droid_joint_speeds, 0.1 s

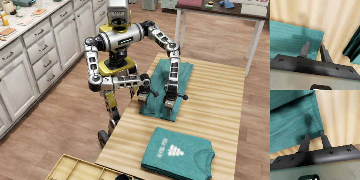R joints 75 24 -88 95 -104 88 34, 431 -60 855, 0 -1 -100, 60 -80 0, 36. L joints 87 2 -108 45 -79 75 79, 567 42 855, -1 0 -100, 60 -80 0, 36. Torso joints 401. Base. Camera 1478 -765 2048, -65 40 -64, 53 85 -1

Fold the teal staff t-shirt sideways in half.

[-0.13, -0.04, -0.08, -0.12, -0.13, -0.14, -0.05, 0.68, -0.17, -0.08, -0.04, -0.20, -0.03, -0.10, -0.07, 0.67, 0.000, 0.000, 0.000, 0.00]
